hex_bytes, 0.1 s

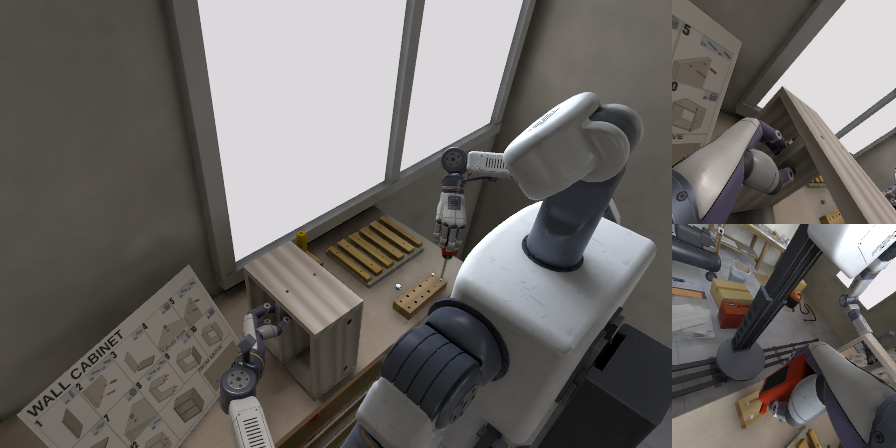R 351 841 950, 0 100 -7, -11 -6 -99, 36, tips 14 19 124, 21 69 126, 4 70 126, -13 62 122, -28 63 109. L -89 838 684, 72 18 67, 68 0 -73, 10, tips 15 -33 124, 23 -58 125, 7 -58 125, -10 -42 56, -22 -42 51. Base. Camera 1031, 2 64 77, 100 -4 0

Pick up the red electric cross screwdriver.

8007FF809800800800C83800800800800800800800800800800800800800800800800800800800800800FFF800800800800800800800800800800800800800800800800800800
